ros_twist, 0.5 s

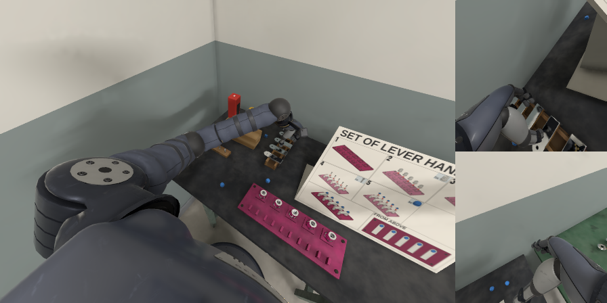R 617 -613 1128, 38 56 -73, 70 -69 -17, 96, tips 15 -12 123, 21 106 124, 4 106 125, -13 107 122, -28 104 102. L 625 81 961, 0 0 -100, -90 43 0, 56, tips 15 -11 124, 23 -82 125, 6 -83 125, -10 -40 66, -22 -39 59. Base. Head 35 52. Camera 112 43 1457, 50 35 -79, 57 -82 0

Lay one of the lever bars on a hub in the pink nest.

right_twist: {linear: {x: 0.000, y: 0.000, z: 0.000}, angular: {x: 0.00, y: 0.00, z: 0.00}}
right_gripper: {position: 0.096}
right_thumb: {thumb_x: 0.000, thumb_y: 0.000, thumb_z: 0.000}
right_index: {index_x: 0.000, index_y: 0.000, index_z: 0.000}
right_middle: {middle_x: 0.000, middle_y: 0.000, middle_z: 0.000}
right_ring: {ring_x: 0.000, ring_y: 0.000, ring_z: 0.000}
right_little: {little_x: 0.000, little_y: 0.000, little_z: 0.000}
left_twist: {linear: {x: 0.133, y: 0.015, z: -0.020}, angular: {x: 0.00, y: 0.01, z: 0.71}}
left_gripper: {position: 0.056}
left_thumb: {thumb_x: 0.000, thumb_y: 0.000, thumb_z: 0.000}
left_index: {index_x: 0.000, index_y: 0.000, index_z: 0.000}
left_middle: {middle_x: 0.000, middle_y: 0.000, middle_z: 0.000}
left_ring: {ring_x: 0.000, ring_y: 0.000, ring_z: 0.000}
left_little: {little_x: 0.000, little_y: 0.000, little_z: 0.000}
cmd_vel: {linear: {x: 0.000, y: 0.000}, angular: {z: 0.000}}
head: {pan: 0.00, tilt: 0.00}
